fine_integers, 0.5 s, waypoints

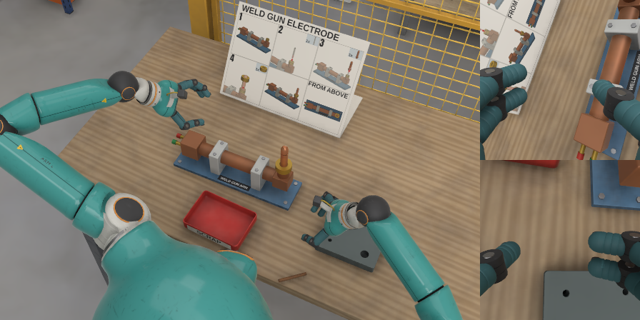R 418 -4 114, -2 61 -79, 94 29 20, 55, tips 0 -43 142, 12 29 131, -12 30 131. L 430 373 267, 69 -33 -64, -72 -45 -53, 56, tips 0 37 145, 12 -36 146, -12 -37 147. Base. Camera -257 -397 1356, 45 42 -79, 65 -76 -3
41769,-373,11407,-15026,-21862,-7320,5470,0,-4250,14248,1152,2903,13108,-1151,2956,13106,43047,37255,26663,-22430,15641,-12548,5571,0,3673,14535,1152,-3563,14644,-1151,-3654,14679,0,0,0

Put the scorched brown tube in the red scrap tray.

37149,-1940,11042,-12617,-26278,-3955,2826,0,-2438,12971,1152,1883,13081,-1152,1885,13093,43049,37255,26660,-22430,15642,-12551,5659,0,3697,14538,1151,-3603,14647,-1152,-3638,14682,2,1,0
